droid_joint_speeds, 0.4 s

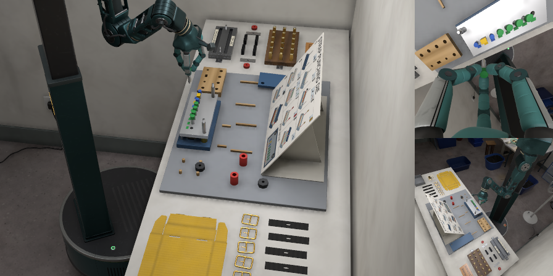R joints 59 -3 135 37 -107 136, 272 -198 192, 1 0 -100, -100 -8 0, 10, tips 0 -13 152, 12 7 152, -12 7 152. Torso joints 841. Base. Camera -193 -1729 1358, 24 70 -68, 94 -34 -2

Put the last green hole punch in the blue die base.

[0.55, 0.44, -0.55, 0.19, -0.13, -0.36, 1.00, 0.000, 0.000, 0.000, 0.000, 0.000, 0.000, 0.000, 0.000, 0.000, 0.000, 0.000, 0.000, 0.000]
